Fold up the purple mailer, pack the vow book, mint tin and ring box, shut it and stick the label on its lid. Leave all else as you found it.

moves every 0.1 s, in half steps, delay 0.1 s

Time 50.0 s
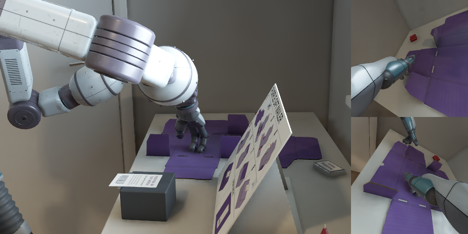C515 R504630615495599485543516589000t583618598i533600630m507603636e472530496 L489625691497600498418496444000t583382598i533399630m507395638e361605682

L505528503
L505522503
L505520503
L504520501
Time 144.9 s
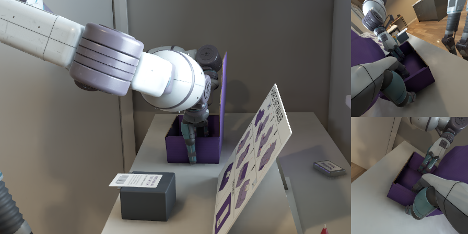C515 R507627604498600491519509598005t521544653i530568652m506570653e467533484 L517623659500600498515502599037t522467652i530409655m506409654e418579707

hold
Lt500498500i500503500
Li500503500m500503500
Li500504500
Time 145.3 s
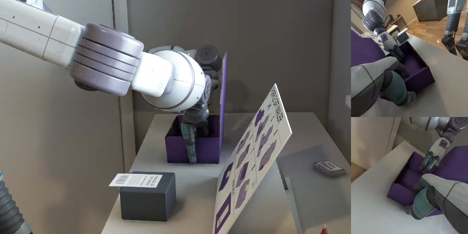C515 R507627604498600491519509598005t521544653i530568652m506570653e467533484 L517623659500600498515502599034t522465652i530411654m506410655e418579707

Lt499498499m500503499
Li500504499m500503499
Lt500497499i500504499m500503499
Lt500496499i500505499
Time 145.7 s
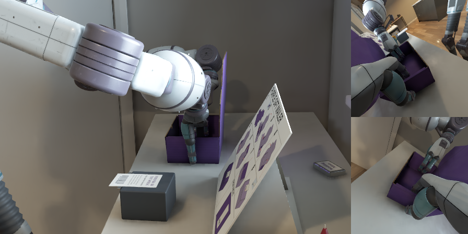C515 R507627604498600491519509598005t521544653i530568652m506570653e467533484 L517623659500600498515502599030t522463652i530413655m506412654e418579707

Li500508501m500510501
Lm499509502
hold
Lt500495499
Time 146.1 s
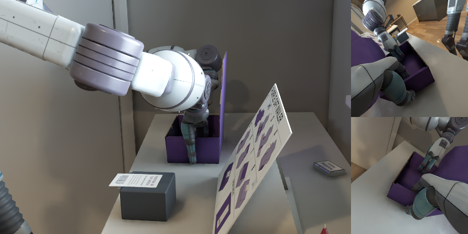C515 R507627604498600491519509598005t521544653i530568652m506570653e467533484 L517623659500600498515502599024t522462652i530418656m506418656e418579707

hold
L504504501500500502500
hold
hold
hold
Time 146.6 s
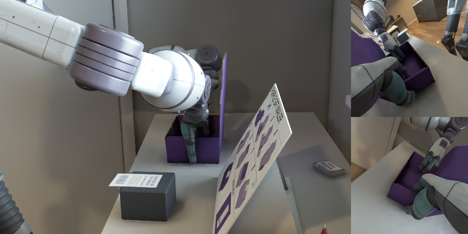C515 R507627604498600491519509598005t521544653i530568652m506570653e467533484 L517623659500600498515502599024t522463652i530418656m505419657e419578707

hold
L505504503498500500500t500498500i500509498m501508497
L505502503t501484496i499518495m501513495
L503502506496500501500t503471490i499525491m501516493
L505500507496500501500t504466487i499526490m501516493
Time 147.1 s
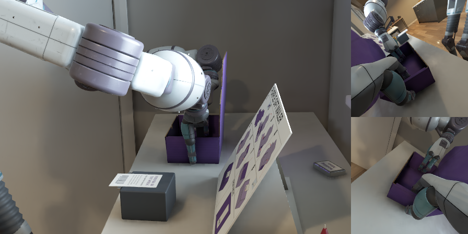C515 R507627604498600491519509598005t521544653i530568652m506570653e467533484 L517623659500600496515504599020t522462652i530422655m505421656e419579707

L505500507496498503500t504467487m501515493
L505500503494500503500t504470488m501511496
L502500500494500501500
L502500502496500501500i500517493
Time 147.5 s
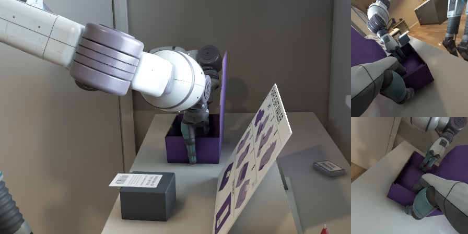C515 R507627604498600491519509598005t521543653i530568652m506570653e467533483 L517623661499600493515507599003t522454650i529431653m506430653e419578707

hold
hold
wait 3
R499518496t501506498m500499500 L502502500502500500500t502479492i499514495m500506498
R500510498498500500500t500501500m500499500 L502502498504500499500t502484494i499511496m500504498
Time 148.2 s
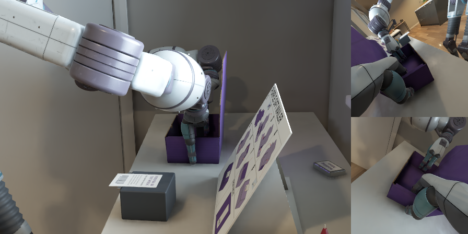C515 R507627604498600491519509598005t521543653i530568652m506570653e467533484 L517622661499600492515508599003t522453651i531430653m506430653e418579707

R500504500t500499500i500501500m500501500 L502502498504500499500t501487496i499509497m500503499
R500498500500500500500 L502502498506500499500t501489496i499508497
R499496496t500499500i500502500m500502500 L500504498506500499500t501490497i499507498m500502500
R497496494 L498504498504500499500i499506498
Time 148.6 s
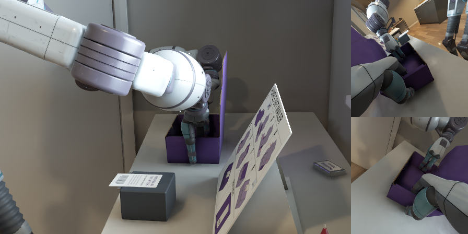C515 R507626604498600490519510598008t521541653i530569652m506571653e467533483 L517623661500600495515505599004t522454651i530430654m506429654e418578708

R497500492t500495500i500505500m500505500 L498504500t501489497i499508498m500504499
R497498492t500491500i500513502m500510501 L498504502502500502500m500505499
R497484496t501489500i500520502m500514501e501484492
R500466498t501488500i500520502m500515501e505474493 L500502500m500504499
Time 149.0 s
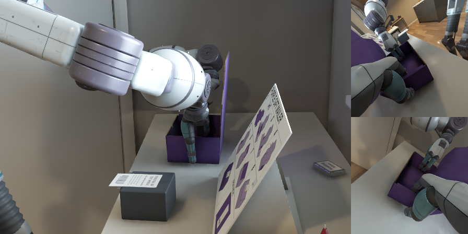C515 R507625602498600491519510598019t520537653i530576653m506577653e466532482 L517623661500600497515503599005t522455651i529430654m506429655e419578708

R500442500i500511501e505466489
R498428500500500500500t500495500i500502500m500505500e504462487 L498504500500500500500
R500420500i500497500m500501500e506456487 Li500507498m500503499
R497424506e507460491
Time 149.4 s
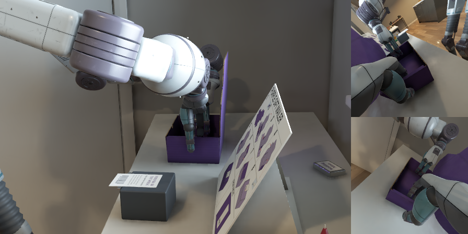C515 R507613602499600491519509598047t521526653i530594655m506591654e467525479 L517623661500600497515503599005t522455652i529430654m506430655e419578708

R485444534502496498500e512474512
R473462568503492494500e519488536
R466478592501492492500e527496561
R468488603499492490500e531498580
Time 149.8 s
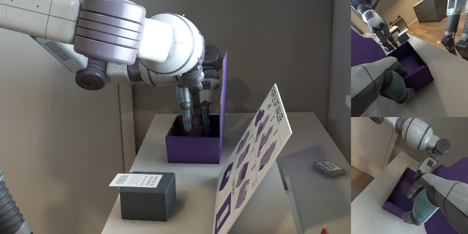C515 R504600609502600492516507598046t521525653i530591655m506591654e470518482 L517623661500600497515503599005t522455652i530430655m505430655e419578708

R475494609494490489500e534496598
R479502608490490489500e534496610
R481504606490490489500e528496613
R483504597490492489500e521494608
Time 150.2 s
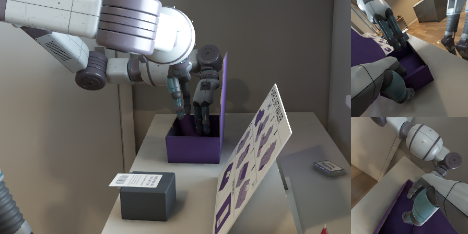C515 R498599632510599488510511599046t521525653i530591655m506591654e477518502 L517623661500600497515503599005t522455652i530430655m505430655e419578708

R488504572493494493500
R490504546497496494500
R497500519 L500500498
hold
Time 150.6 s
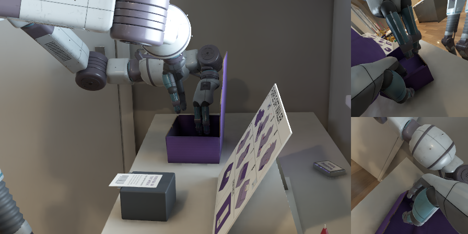C515 R496599648516597483506516599046t521525653i530591655m506591654e480517520 L517623661500600497515503599005t522455652i530430655m505429655e419578708

R500500498500500500500
hold
Lm500502499
R500502500
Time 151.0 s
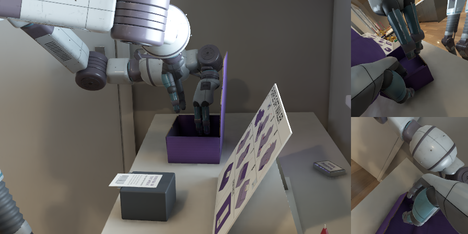C515 R496599648517597483506516599046t521525653i530591655m506591654e480517521 L517623661500600497515503599005t522455652i530430655m505429655e419578708

L498500500
R500502500 L496500501
R500502500
hold
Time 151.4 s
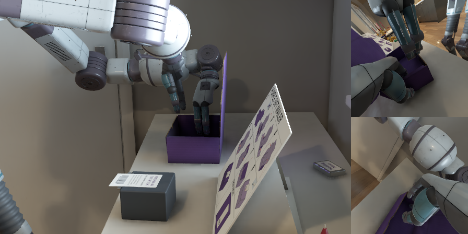C515 R496599648517597483506516599046t521525653i530591655m506591654e480517521 L517623661500600497515503599005t522455652i530430655m505429655e418578708

hold
hold
Rt510504501i500508500m500502501
Rt543525495i501529499m500518504 L498500500
Rt563550478i504558486m500550502
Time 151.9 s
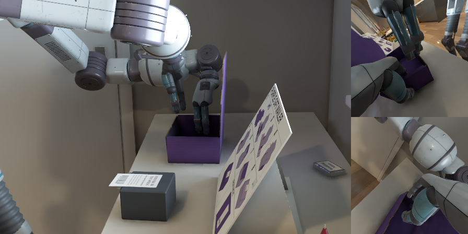C515 R496599648517597483506516599047t528527654i530596655m506593655e480517521 L517623661500600497515503599005t522455652i530430655m505429655e418578708

Rt554571457i506567473m500582480
Rt515576446i506552469m501568474
Rt487557458m501538477
Rt488526479i502511490m500511491
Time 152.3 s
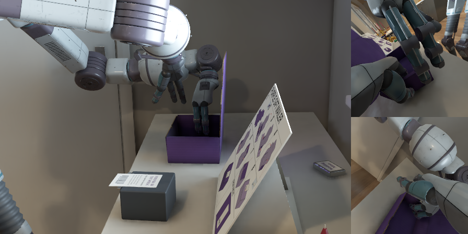C515 R496599649517597483506516599044t590609605i536670627m506676638e480517521 L517623661500600497515503599005t522455652i530430655m505429655e418578708

Rt491508495i500498502m500501499
Rt499500501i498474515m500484510
Rt502497503i496445516m500455515
Rt502495504i497441505m500440508
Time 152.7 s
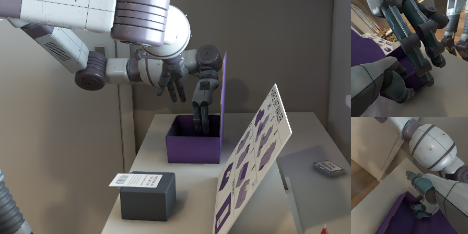C515 R496599648517597483506516599019t578624594i536657634m506671641e480517521 L517623661500600497515503599005t522455652i530430655m505429655e418578708

Rt502497503i498457494m500445494
Rt504496501m500470491
Rt504497501i500492495
Rt502497501m500496497
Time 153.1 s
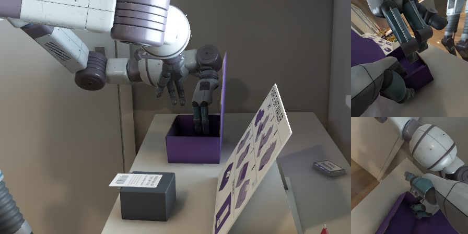C515 R496599648517597483506516599000t582620597i533603632m506608640e480517521 L517623661500600497515503599005t522455652i530430655m505429655e418578708

Ri500498498
R500514500500498500500
R500532498 Lt500490497i500506498m500502500
R500542498500498500500
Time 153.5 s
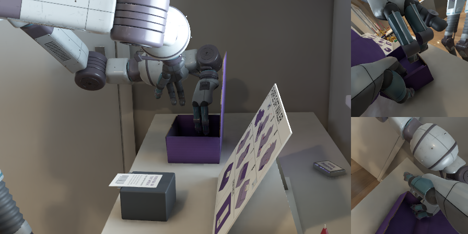C515 R496601648517597483505516599000t583618598i533601630m506605637e480518521 L517623661500600497515503599005t522455652i530430655m505429655e418578708

R500538500
R498534500498498500500e497512506
R497530496496500501500e499506510
R499524496494500501500
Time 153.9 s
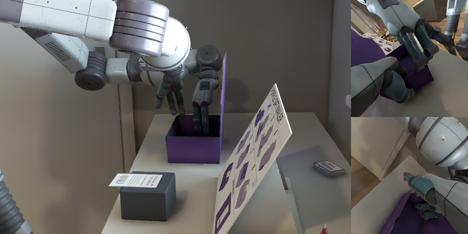C515 R496609648517597483504517598000t583617598i533600630m506605637e479522522 L517623661500600497515503599005t522455652i530430655m505429656e418578708

R497524494494500501500 L500500500
R497532490490500501500m501502502
R498538488486500502500m502502503
R498540488484500502500m502502505
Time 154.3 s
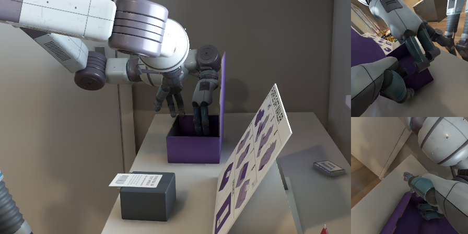C515 R495611648518597482504518598000t583617598i533600630m505603634e479523523 L516623661500600497515503599005t521455652i530429655m505429656e418578708

R498546486482500504500m502503506
R498548486m503503507
R498548486480500505500m503504508
hold
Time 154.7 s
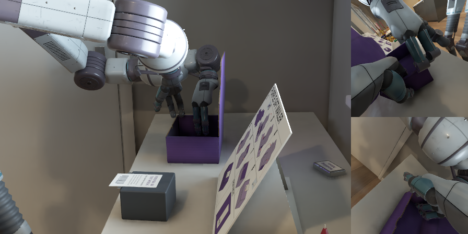C515 R495611648519597483505517599000t583617598i533600630m505603633e479523523 L516623661500600497515503599005t521455652i530430655m505429656e418578708

Rm504505509
Rm504505509
R500548486477500507500m505506510 Lt502491497i500506498
R500548486m505506510 Lt502492498i500505498
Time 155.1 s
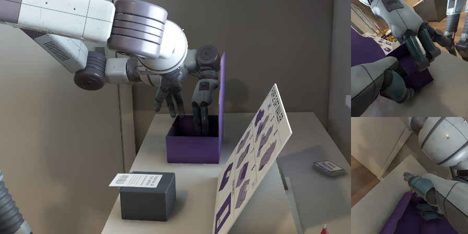C515 R495611648519597483505516599000t583617598i533600630m505603635e479524523 L516623661500600497515503599005t521455652i530430655m505429656e418578708

R499534490483500506500m506506510 Lt501496499i500502499m500501499
R499518494488500504500m506507509 Lt499500500i500499500m500499500
R500500498492498501500e504486514 Lt500501500
R498486502492498501500e506476513 Li500499500m500499500
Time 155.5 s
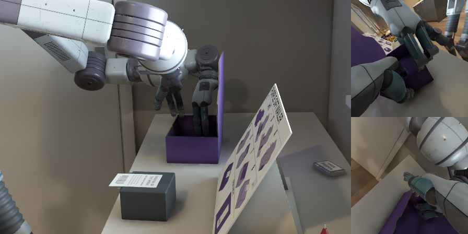C515 R495610648520597486506513599000t583617598i533600630m508605642e479524520 L516623661499600497515503599007t521456652i530428655m505428656e418578708

R499476504492498501500m503504501e504472516 L502496502499498496500t500501500i500499500m500499500
R499472504m499501498e504474514 L498492502499496492500t500502500i500498500m500498500
R490476487497502508500m496496494e501480494 L496482501498494486500t500506500i500494500m500494500
R479486465498506516500 L492474499497490480500t500509501i500491500m501491499
